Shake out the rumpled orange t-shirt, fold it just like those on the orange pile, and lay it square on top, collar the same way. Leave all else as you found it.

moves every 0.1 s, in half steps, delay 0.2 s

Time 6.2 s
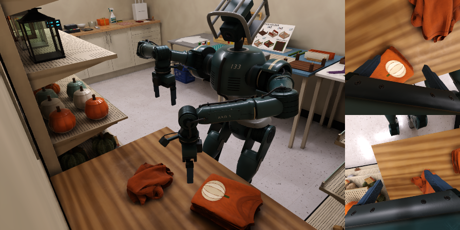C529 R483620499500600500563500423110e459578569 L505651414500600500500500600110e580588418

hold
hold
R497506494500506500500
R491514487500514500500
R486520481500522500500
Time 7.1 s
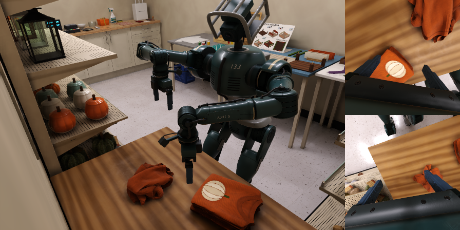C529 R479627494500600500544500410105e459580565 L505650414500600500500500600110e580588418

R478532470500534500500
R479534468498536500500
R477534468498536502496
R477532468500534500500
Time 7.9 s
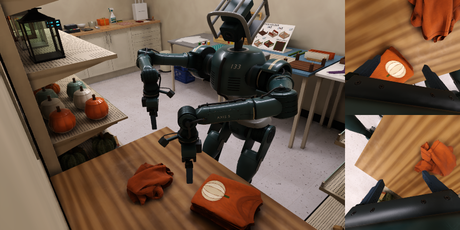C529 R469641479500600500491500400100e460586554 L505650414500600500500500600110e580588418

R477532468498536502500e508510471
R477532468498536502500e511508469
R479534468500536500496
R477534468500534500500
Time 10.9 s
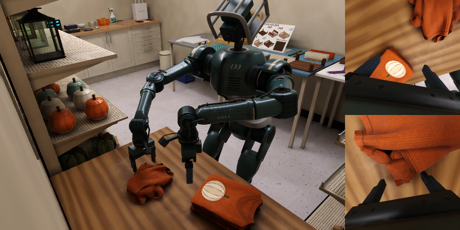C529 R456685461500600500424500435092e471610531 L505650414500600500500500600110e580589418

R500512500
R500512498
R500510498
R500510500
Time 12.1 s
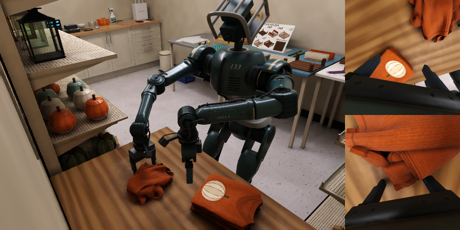C529 R456688461500600500424500435092e472612531 L505650414500600500500500600110e580589418

R502498500
R502496500
hold
hold
R500500500
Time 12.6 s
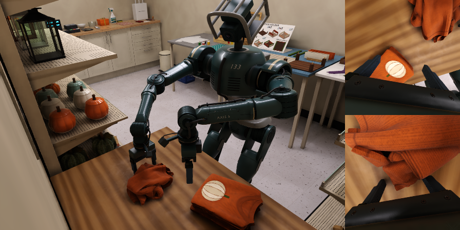C529 R456688461500600500424500436092e472612531 L505650414500600500500500600110e580589418

hold
R500500500500502500460
R500500500500502500460
R500500500500500500460
R500500500500498500460
R500500500500500500460
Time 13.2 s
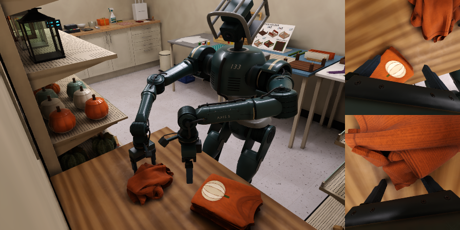C529 R456688461500600500423500436073e472612531 L505650414500600500500500600110e580589418

R500500500500500500460
R500500500500500500490
R500500500500500500490
R500500500500500500490
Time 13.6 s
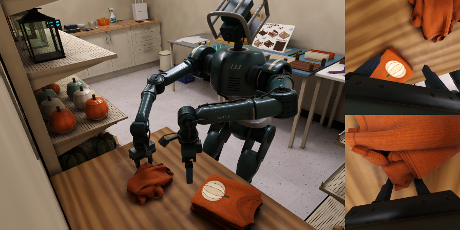C529 R456688461500600500423500436045e472612531 L505650414500600500500500600110e580589418

R500500500500500500490
R500500500500500500490
R500500500500500500490
R500500500500500500490
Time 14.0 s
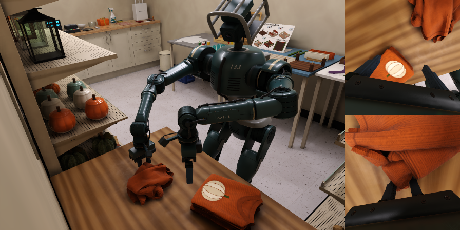C529 R456688461500600500423500436025e472612531 L505650414500600500500500600110e580589418

R500500500500500500490
R500500500500500500492
hold
hold
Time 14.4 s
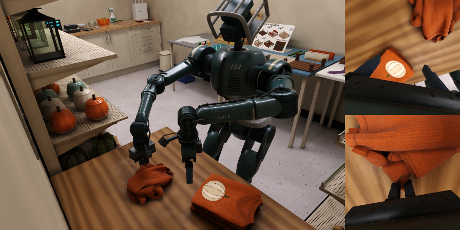C529 R456687461500600500423500436007e472612531 L505650414500600500500500600110e580589418

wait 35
R502488500498502500500
R502472498494502498500
R504452498492504495500
R506438499493506493500
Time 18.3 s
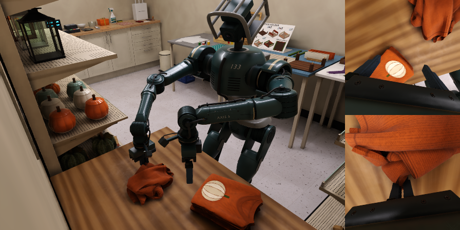C529 R456686461500600499423500436006e471610533 L505650414500600500500500600110e580589418

R506428497491506493500
R508424497489506491500
R508424499491506491500
R508422497491506491500
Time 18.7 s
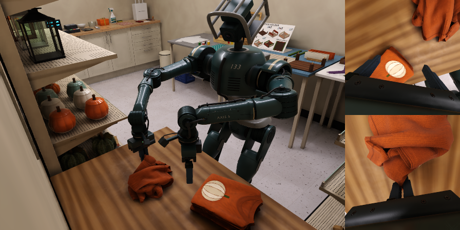C529 R458670460506599491420499440006e466603538 L505650414500600500500500600110e580589418

R510422497487508493500
R510422499483510493500
R510422499481512492500
R508422499480512494500
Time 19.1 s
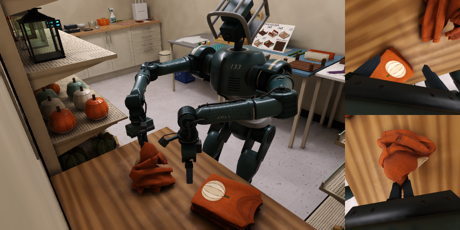C529 R460652460511597480416498445006e463596545 L505650414500600500500500600110e580589418

R510424499480512494500
R510422499481512492500
R510422501481510492500
R510424501480510494500
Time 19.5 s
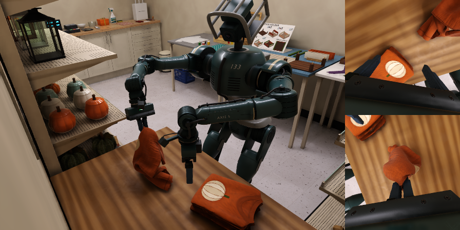C529 R462637459512593466412495453006e460590553 L505650414500600500500500600110e580589418

R510422499480512494500e496474530
R510420499481512492500e498472530
R510420501481512492500
R510424501480512494500
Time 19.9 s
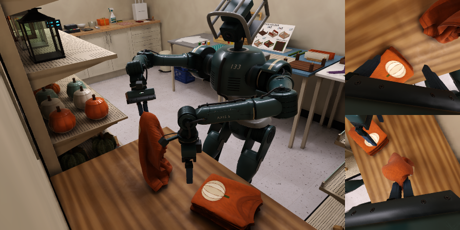C529 R464619459513586451408493462006e458585560 L505650414500600500500500600110e580588418

R508422501480512494500
R508420501479512492500
R510422501479512492500
R508420499480512494500
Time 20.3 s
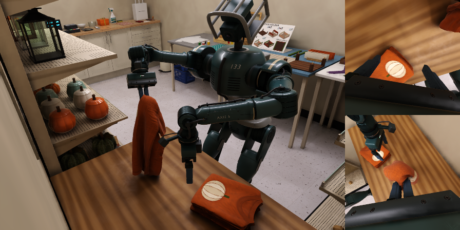C529 R466602459512577438404492472006e458581566 L505650414500600500500500600110e580588418

R508420501480512494500
R510420501480512494500
R508422501480512494500
R508418501478512494500e507474515
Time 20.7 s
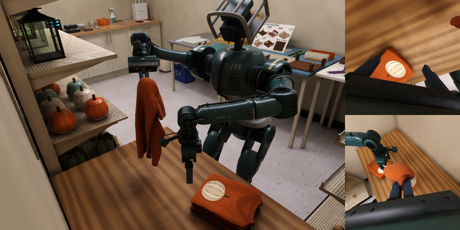C529 R468584459509566425402493482006e459577570 L505650414500600500500500600110e580588418

R508420503479512492500e509472515
R508420503481512492500
R508426501482510495500
R508432501482510495500
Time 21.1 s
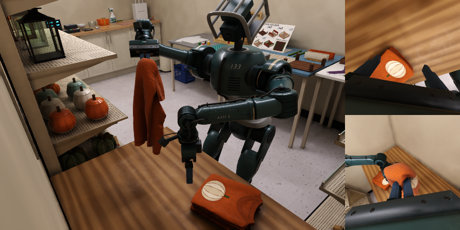C529 R470566460505553415400497492006e461571572 L506651414500600500500500600110e580589418

R506448500486508497500
R504464500490506497500
R502482500
R500494500
